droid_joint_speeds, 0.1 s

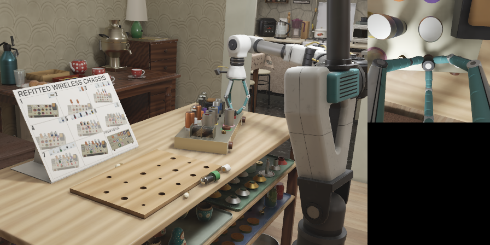R joints 97 56 -84 50 -94 94 -96, 662 -509 79, 0 0 -100, 0 -100 0, 22, tips 0 -18 199, 15 8 198, -15 9 199. Torso joints 255. Base. Camera -397 998 548, 64 -72 -28, -74 -67 3

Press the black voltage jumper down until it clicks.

[-0.07, 0.00, 0.00, 0.00, 0.01, -0.07, 0.00, 0.97, 0.000, 0.056, -0.023, -0.064, -0.042, -0.032, 0.072, -0.041, -0.041, 0.000, 0.000, 0.000, 0.00]
